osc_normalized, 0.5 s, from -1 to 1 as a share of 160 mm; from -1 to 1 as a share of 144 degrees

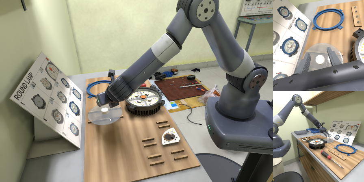R 639 71 93, 52 -56 -65, -73 -69 0, 50. Camera 384 696 545, 15 -84 -52, -99 -16 -2

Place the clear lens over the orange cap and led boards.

[0.028, 0.013, -0.037, -0.002, 0.000, 0.005, 0.09]
